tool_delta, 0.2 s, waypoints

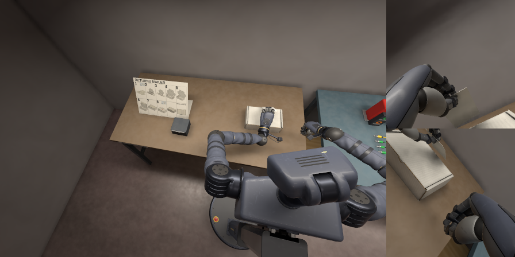R 591 1045 464, 0 100 0, -16 0 99, 0, tips 15 43 123, 21 53 126, 4 50 125, -13 51 121, -28 53 109. L 416 1011 620, 38 43 82, -9 90 -43, 0, tips 15 -40 124, 21 -51 125, 3 -50 125, -12 -52 121, -27 -48 109. Base. Camera 2022, -9 89 45, 99 10 0

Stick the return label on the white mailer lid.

R530622504500500513500t500502500i500498499m500500500l500500500 L500543493495506502500t501488496i500508497m501507496r500500500l500500500 B500500500
